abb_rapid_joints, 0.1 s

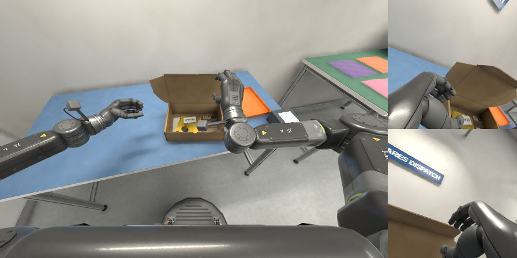R joints 75 41 -94 134 -29 -90 106, 486 -83 1104, 88 20 -44, 47 -16 87, 42, tips 15 18 124, 21 75 125, 4 75 125, -12 75 121, -28 77 109. L joints 36 80 -55 118 -17 0 168, 462 223 1013, 24 -92 -31, -97 -25 -2, 40, tips 15 -20 124, 21 -74 125, 4 -74 126, -13 -75 122, -28 -77 110. Torso joints 308. Base. Head 0 52. Camera 81 2 1391, 60 0 -80, 0 -100 0
T_ROB_R: MoveAbsJ [74.9,41.3,-93.8,133.8,-29.5,-89.8,105.9], vmax, fine, tool0;
T_ROB_R: g_MoveTo 41.9;
T_ROB_R: Set_thumb [15.1,18.4,124.2];
T_ROB_R: Set_index [20.9,75.1,125.4];
T_ROB_R: Set_middle [4.4,75.4,125.0];
T_ROB_R: Set_ring [-12.3,75.5,121.4];
T_ROB_R: Set_little [-27.9,77.4,109.1];
T_ROB_L: MoveAbsJ [36.1,80.1,-55.2,118.5,-17.5,-0.5,168.4], vmax, fine, tool0;
T_ROB_L: g_MoveTo 39.6;
T_ROB_L: Set_thumb [15.2,-19.6,123.9];
T_ROB_L: Set_index [20.8,-74.1,125.1];
T_ROB_L: Set_middle [4.0,-74.2,125.5];
T_ROB_L: Set_ring [-12.7,-74.9,121.8];
T_ROB_L: Set_little [-27.8,-76.6,109.6];
Set_torso [308.4];
Set_base [0.0,0.0,0.0];
Set_head [0.0,51.6];

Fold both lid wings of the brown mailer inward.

T_ROB_R: MoveAbsJ [72.2,51.0,-91.2,136.7,-28.2,-79.6,116.5], vmax, fine, tool0;
T_ROB_R: g_MoveTo 42.0;
T_ROB_R: Set_thumb [15.3,18.8,124.2];
T_ROB_R: Set_index [20.9,74.9,125.4];
T_ROB_R: Set_middle [4.4,75.5,124.9];
T_ROB_R: Set_ring [-12.2,75.3,121.3];
T_ROB_R: Set_little [-28.0,77.6,109.1];
T_ROB_L: MoveAbsJ [28.5,77.3,-46.2,115.2,-17.6,2.0,167.7], vmax, fine, tool0;
T_ROB_L: g_MoveTo 39.7;
T_ROB_L: Set_thumb [15.3,-19.4,123.9];
T_ROB_L: Set_index [20.8,-74.3,125.1];
T_ROB_L: Set_middle [4.0,-73.6,125.1];
T_ROB_L: Set_ring [-12.8,-74.7,121.8];
T_ROB_L: Set_little [-27.8,-76.4,109.6];
Set_base [-0.1,0.2,0.0];
